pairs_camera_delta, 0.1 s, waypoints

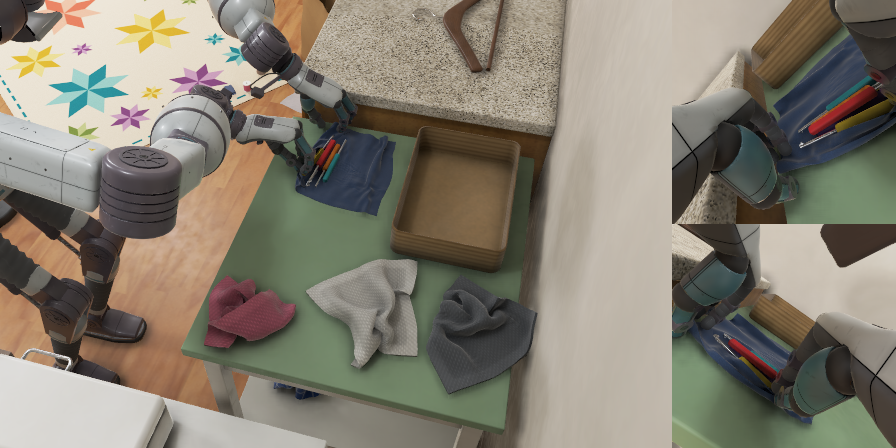R -79 -139 1500, 43 63 65, 89 -18 -41, 0, tips 19 49 154, 29 61 154, 6 64 154. L -13 -246 1600, 17 51 85, -96 -12 27, 30, tips 21 -33 153, 30 -83 154, 6 -83 155. Camera 1079, -1 -65 -76

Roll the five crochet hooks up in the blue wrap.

R: position x=+1 y=+2 z=+2 rotation rx=+0.0 ry=-0.1 rz=+0.1 thumb thumb_x=+3 thumb_y=+9 thumb_z=-2 index index_x=+0 index_y=-4 index_z=-1 middle middle_x=+0 middle_y=-1 middle_z=-1 | L: position x=+0 y=+2 z=+2 rotation rx=+0.6 ry=-2.0 rz=+1.8 grip=+2 thumb thumb_x=+2 thumb_y=+2 thumb_z=+0 index index_x=+0 index_y=+0 index_z=+0 middle middle_x=+0 middle_y=+0 middle_z=+0
